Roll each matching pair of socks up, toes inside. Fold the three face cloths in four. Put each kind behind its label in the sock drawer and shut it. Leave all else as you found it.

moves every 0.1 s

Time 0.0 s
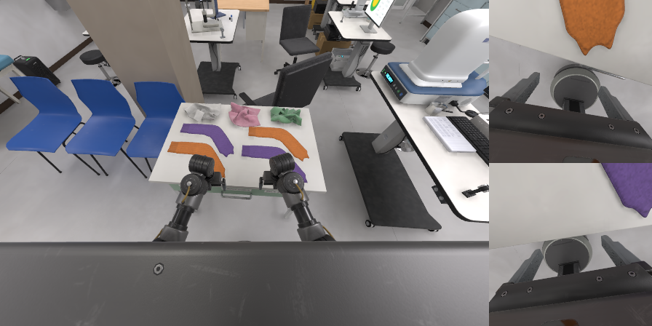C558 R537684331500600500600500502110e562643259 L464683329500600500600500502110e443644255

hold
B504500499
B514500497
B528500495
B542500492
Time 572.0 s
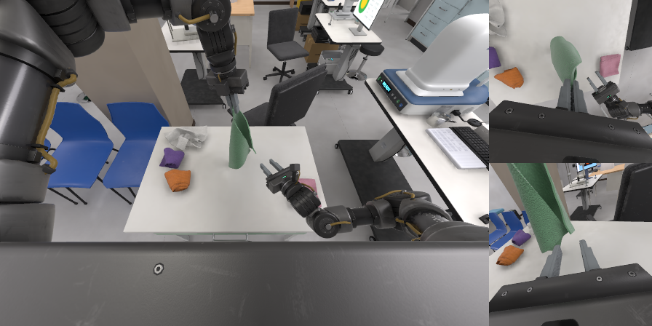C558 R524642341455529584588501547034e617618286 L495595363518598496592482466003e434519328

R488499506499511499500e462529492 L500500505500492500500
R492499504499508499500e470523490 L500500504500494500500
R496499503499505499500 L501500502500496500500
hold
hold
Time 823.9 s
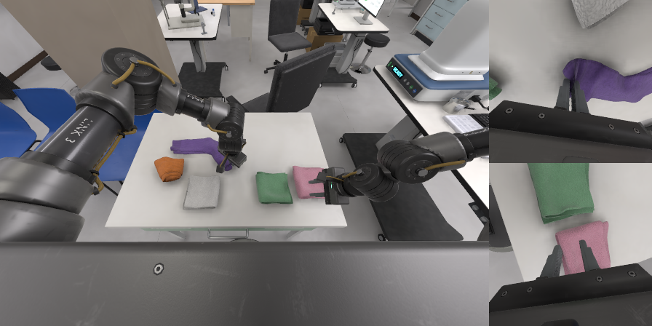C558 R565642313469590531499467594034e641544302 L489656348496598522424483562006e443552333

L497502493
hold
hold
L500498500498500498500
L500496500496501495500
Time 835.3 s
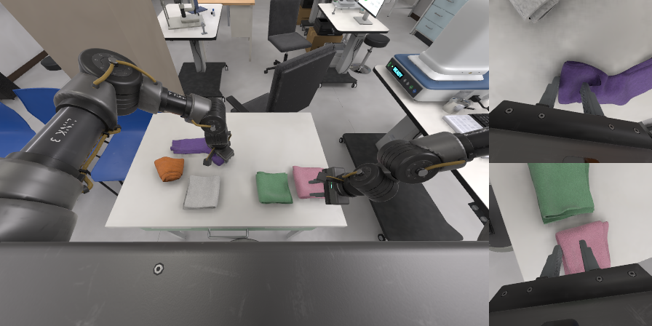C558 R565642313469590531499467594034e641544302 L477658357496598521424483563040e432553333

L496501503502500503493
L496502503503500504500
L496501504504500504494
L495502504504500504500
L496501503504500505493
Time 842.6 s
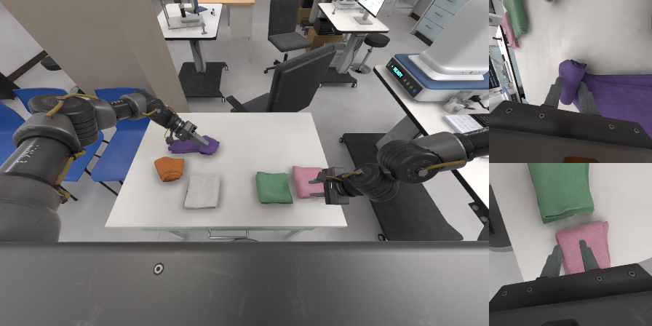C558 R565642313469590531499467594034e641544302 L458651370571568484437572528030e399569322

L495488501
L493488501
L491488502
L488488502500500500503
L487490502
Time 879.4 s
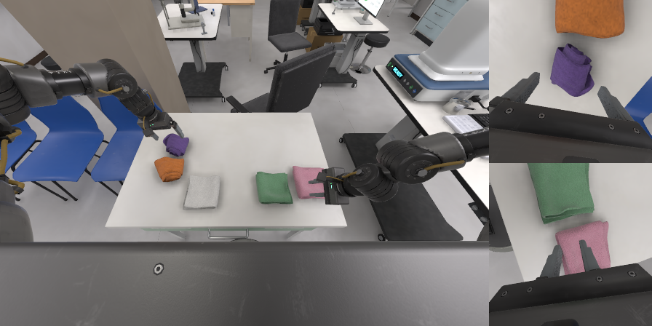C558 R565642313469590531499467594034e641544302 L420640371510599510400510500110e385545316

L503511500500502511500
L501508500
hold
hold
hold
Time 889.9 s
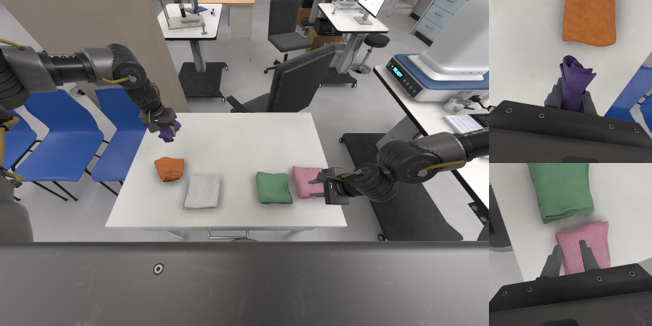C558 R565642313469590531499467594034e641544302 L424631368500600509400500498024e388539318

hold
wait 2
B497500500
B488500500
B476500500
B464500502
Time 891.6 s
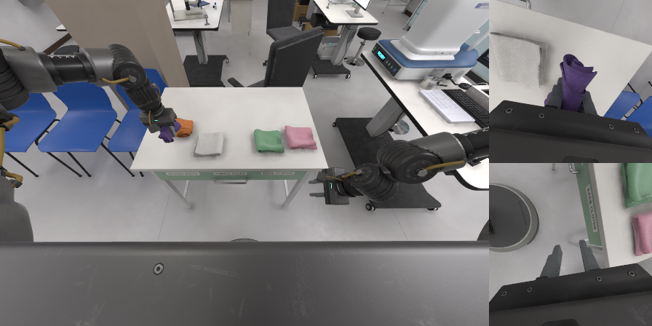C557 R565642313469590531499467594034e641544303 L425631368500600510400501498024e388539318

B483500500
hold
hold
hold
hold
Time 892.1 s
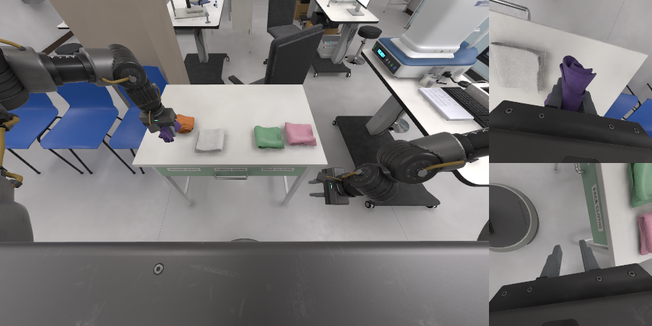C558 R565642313469590531499467594034e641544301 L425631367500600509400501498024e388539317

hold
hold
hold
hold
hold
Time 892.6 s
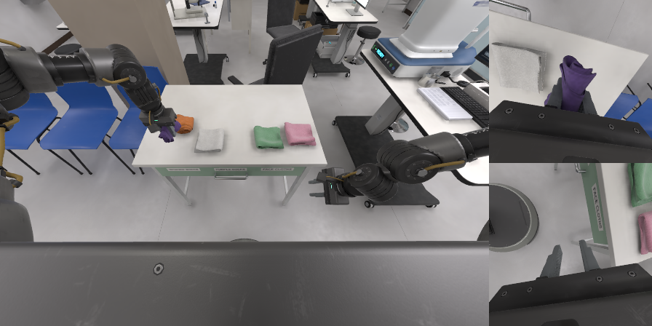C558 R565642313469590531499467594034e641544302 L425631367500600509400501498024e388539317

hold
hold
R494505502501500500500e496509506
R488511506e493520510
R479518509502500500500e486532516
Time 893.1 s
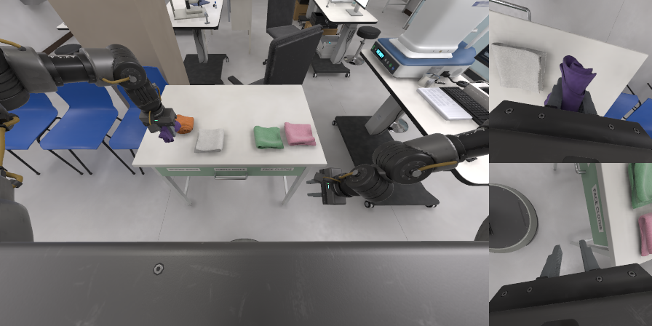C558 R563643314469590532499466594034e639548304 L424631368500600509400500498024e388539318

R474521511503500500500e482538518
R470523512504500500500e478541519
R469523512504500501497e477539516
R468520512504500501500e472531518
R468518512504500500500
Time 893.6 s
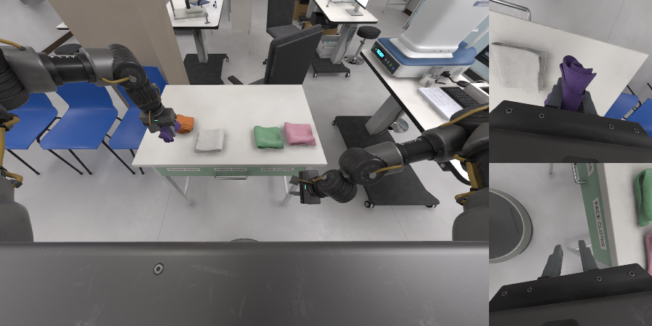C558 R548655320468588537499461592031e628565313 L424631367500600509400500498024e388539318

R465517511505500500500
R463515511507500500500
R461513510507500500500
R459512509507500500500
R458510508507500500500e452520516
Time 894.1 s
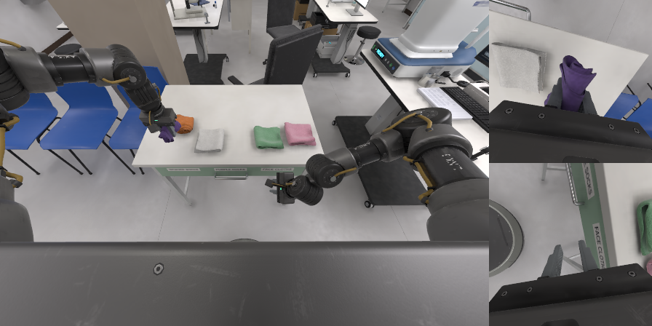C558 R530662325469583545499452588031e608577322 L424631367500600509400500498024e388539318

R456510508508500500500e451520513
R457510509508500500500e453519509
R459510509507500500497e456518506
R462510510507500500497e459516504
R464511510507500501500e460511502
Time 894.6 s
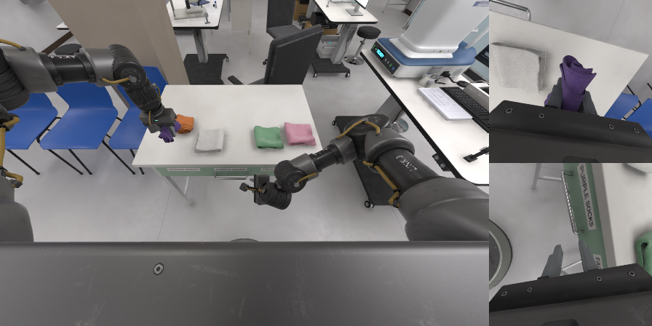C558 R511667329469578554499442582031e585587326 L425631367500600509400500498024e388539318

R468513511507500500500e461506503
R472514513507500500500
R477518516508500500500
R483521518508500500500
R489520517507500500500
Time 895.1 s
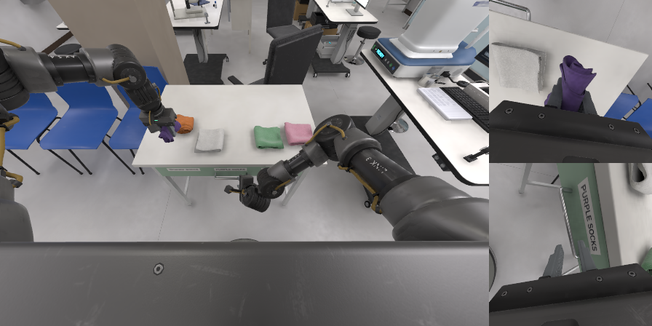C558 R496675335469570564499432574028e566588327 L425631367500600509400501498024e389539318

R494516513505500500500
R497509507
R499504503501500500500
hold
hold
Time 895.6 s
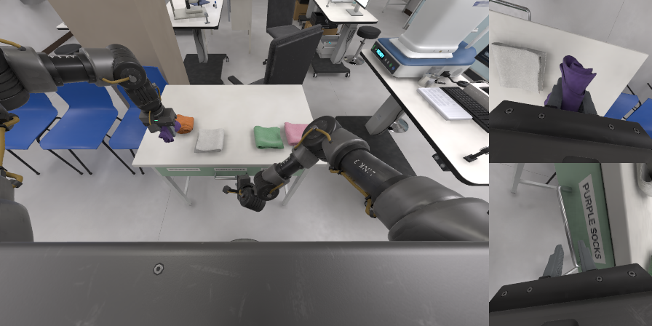C558 R494680340469566568499428569028e559588326 L425631367500600509400501498024e388539318

hold
R500500500
R499502502
R499503504
R498504505
R498503504
R498504504
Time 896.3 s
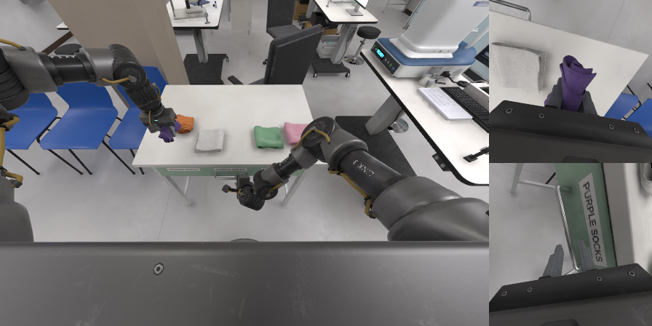C558 R493682341469566568499428569028e559589326 L425631367500600509400501498024e388539318

R499504504e501503499
R499504504e503505498
R499503505500500501497e504505498
R498503505e503505498
R498504504e502505498
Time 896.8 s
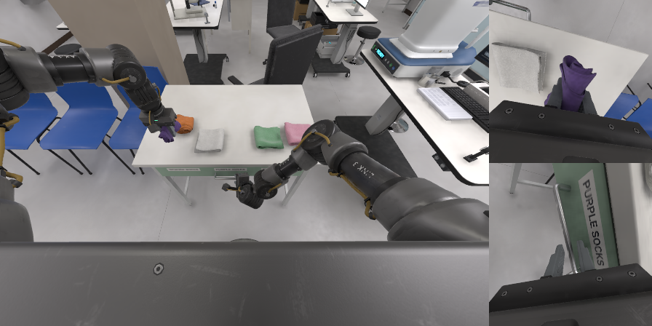C558 R492684344468566568500428570025e560591325 L425631367500600509400501498024e388539318

R498504504e502505498
R498504504e502506497
R498504504e502505497
R498503504e502506497
R499503505e502505498
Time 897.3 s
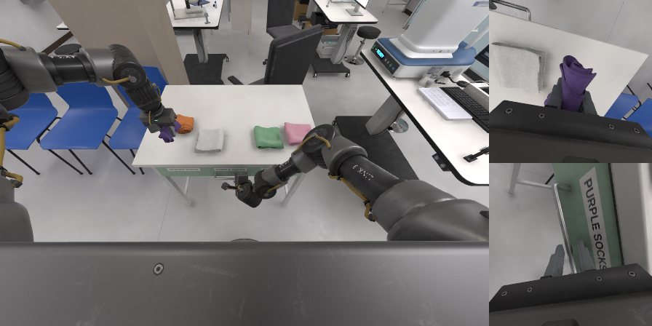C558 R491686346468566568500428569025e561594324 L424631367500600509400501498024e388539318

R499503504e502504498
hold
hold
hold
R500500500500500500475
hold
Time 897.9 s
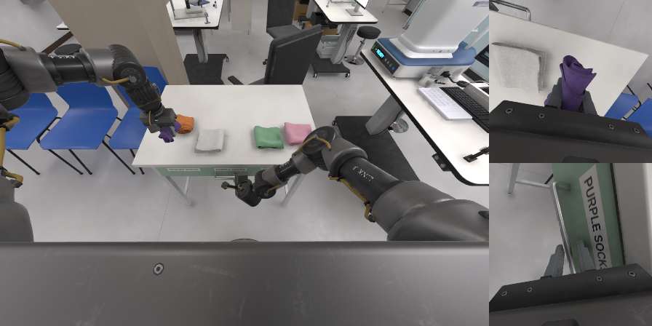C558 R491687347468566568500428569025e561595323 L425631367500600509400501498024e388539318

hold
hold
R500498501
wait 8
R500498499
R500498495
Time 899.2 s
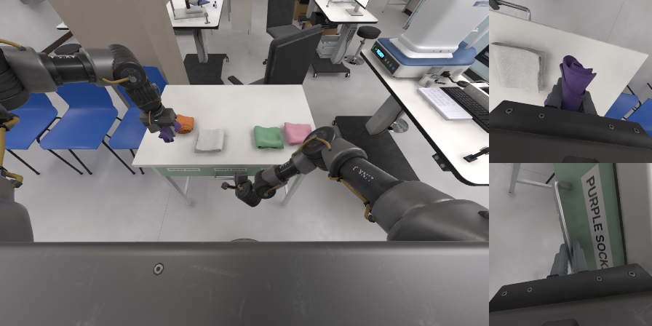C558 R491687347468566568499428570011e561595323 L425631367500600509400501498024e389539317

R500498489
R500498480
R500498474
R499498472
R499498474
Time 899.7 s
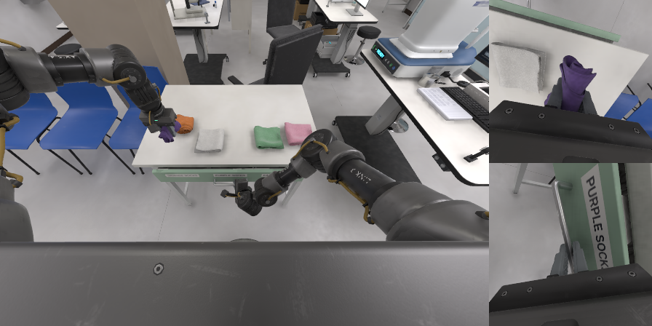C558 R491687337468566568499428569011e560597322 L425631367500600509400501498024e389539317

R499498474
R499498474
R499498475
R499498474
R499498474
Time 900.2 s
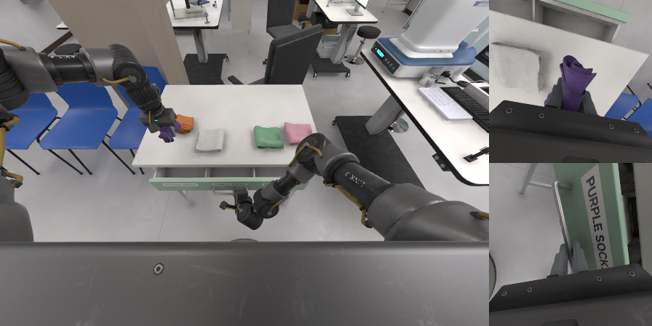C558 R491687325468566568499428569011e557599320 L425631367500600509400501498024e389539317

R499498474
R498498475
R498498474
R498498474
R498498473
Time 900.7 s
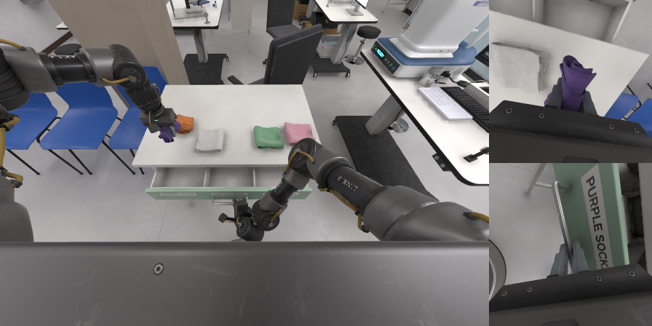C558 R491687313468566568499428569011e552601318 L424631367500600509400500498024e388539317

R498498473
R498498474
R498498474
R497498474
R497498473
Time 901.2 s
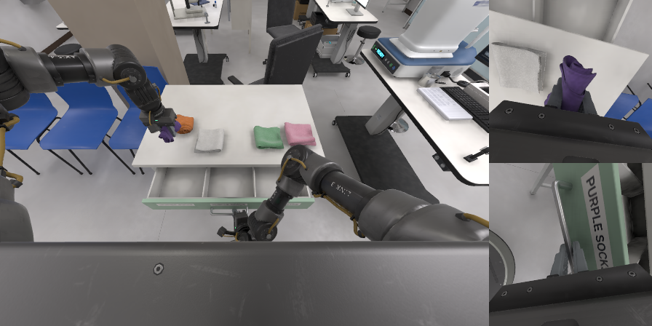C558 R491687301469566568499428569011e546604315 L424631367500600509400500498024e388539317

R497498475
R497498479
R497498486
R497498492
hold
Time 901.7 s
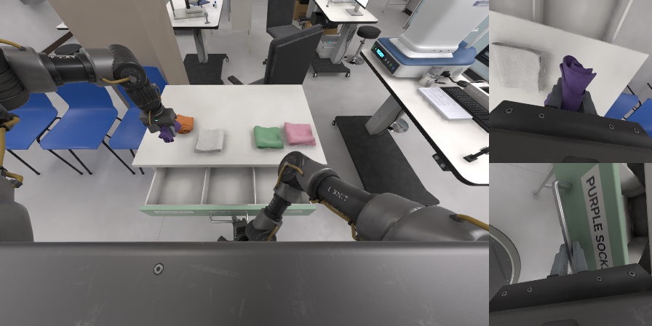C558 R491687295469566568499428569011e544608311 L424631367500600509400500498024e388539317

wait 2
R497498496499499501500
R497498493e501503498
R497498491498500501500
R497498491498500501500
R497498491498500501500
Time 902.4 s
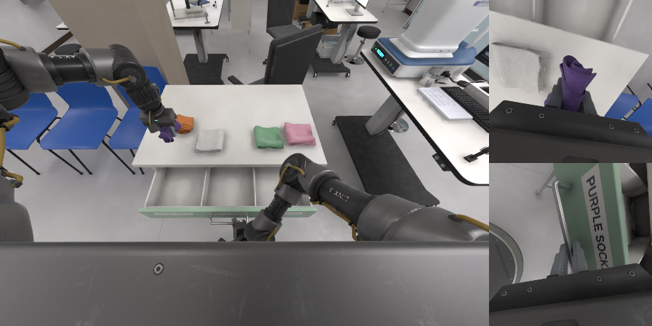C558 R491687293469567567499429570011e546610310 L424631367500600509400500498024e388539317

R498498491498500501500
R498498491498500501500
R498498491498500501500
R498498491498499501500
R498498491498499501500e502504497
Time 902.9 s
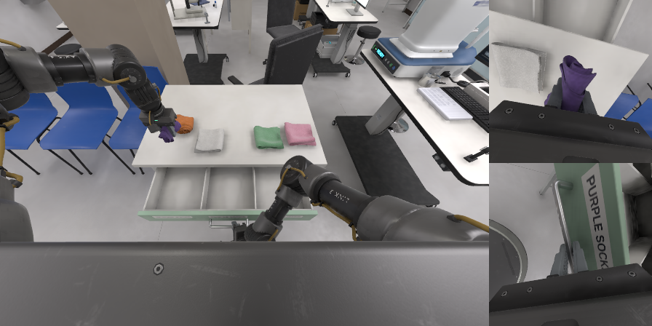C558 R492687289469569565498431572011e546611309 L424631367500600509400500498024e388539317

R498498491498500501500
R498498491498500501500
R498498491498500501500
R498498492498500501500
R498498491498500501500
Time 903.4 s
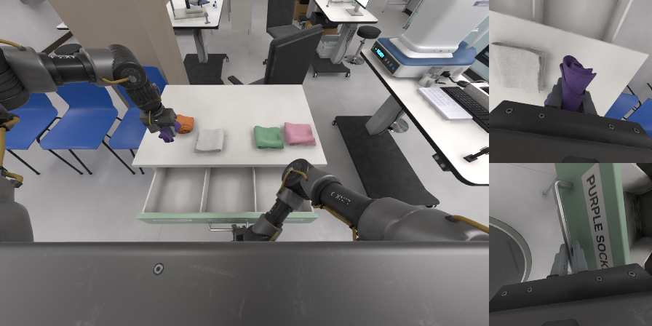C558 R492687286469571563499433574011e548613308 L424631367500600509400500498024e388539317

R498498491498500501500
R498498491498500501500
R498498491498500501500e502505497
R498498491498500501500e503505496
R498498492e503505496
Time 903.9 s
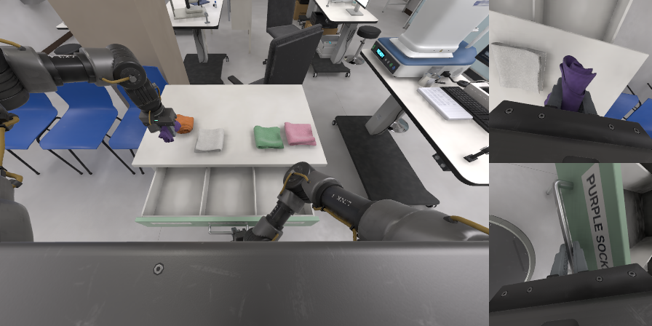C558 R492687283469572561499435576011e549616306 L424631367500600509400500498024e388539317

hold
R498498496499500501500
hold
hold
R500500500500500500500
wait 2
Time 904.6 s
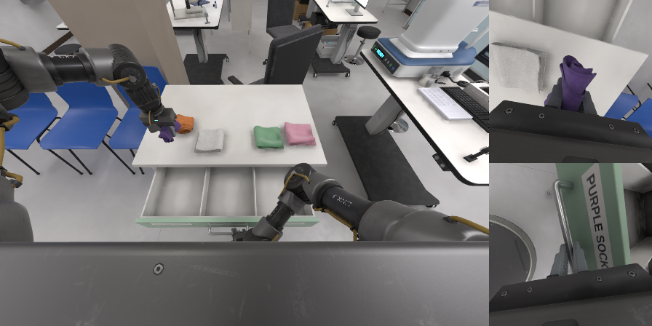C558 R492687282469573561498435576011e550616306 L425631367500600509400501498024e388539318

hold
hold
R500500500500500500511
hold
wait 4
R500496496500500501500
